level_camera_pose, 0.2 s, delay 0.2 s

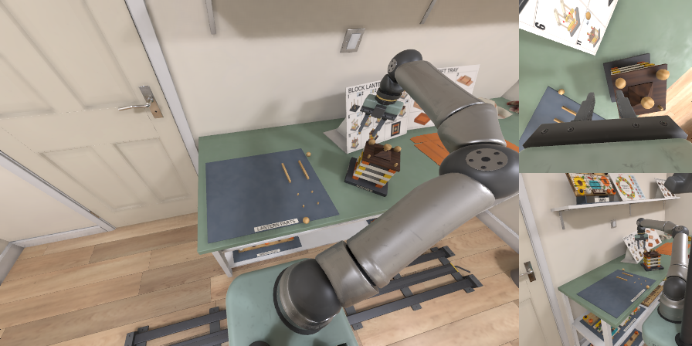R 419 396 562, 1 100 0, 81 0 -59, 39. Base. Camera 588, 0 75 66, 100 0 0
R605599391501600500581500441039 B500500500

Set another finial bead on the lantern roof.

R581611399501600500554499416039
